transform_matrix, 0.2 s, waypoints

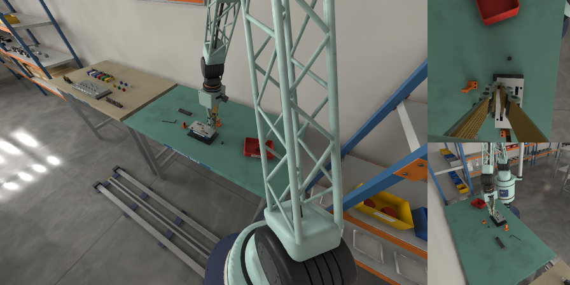R 700 -54 79, 0 0 -100, -53 85 -1, 8. Base. Head -21 48. Camera 54 182 686, 63 -24 -74, -35 -94 0
matrix: -0.845 -0.534 0.005 0.700 -0.534 0.845 -0.004 -0.054 -0.002 -0.006 -1.000 0.079; gripper: 0.008
base: 0.000 0.000 0.000
head: -0.359 0.834

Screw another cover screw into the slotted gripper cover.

matrix: -0.970 -0.243 0.003 0.700 -0.243 0.970 -0.006 -0.053 -0.001 -0.007 -1.000 0.079; gripper: 0.000
